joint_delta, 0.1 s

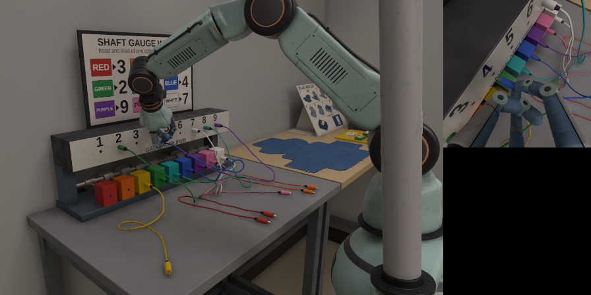R joints -20 33 79 -43 59 -140, 612 74 1028, 31 -47 -83, -95 -10 -30, 13, tips 0 28 100, 6 -1 141, -9 3 143. Torso joints 272. Base. Camera -174 737 1295, 62 -74 -27, -77 -64 1

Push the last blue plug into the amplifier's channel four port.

R502508487504507497488t500500500i488499493m512496493
